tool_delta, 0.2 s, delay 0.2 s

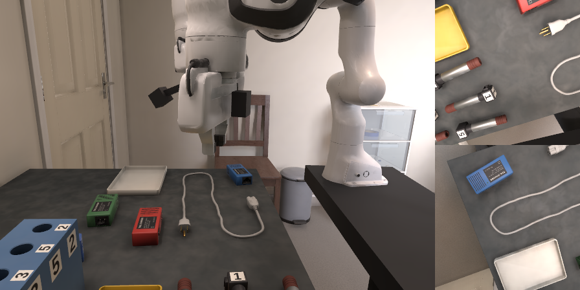R -63 71 930, 11 98 -13, -27 -10 -96, 62. L -2 123 475, 0 100 0, 31 0 95, 39. Camera 354, 0 26 97, 100 -2 0

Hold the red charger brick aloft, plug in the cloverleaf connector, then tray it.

R491557544486516528500 L495563538500500533500
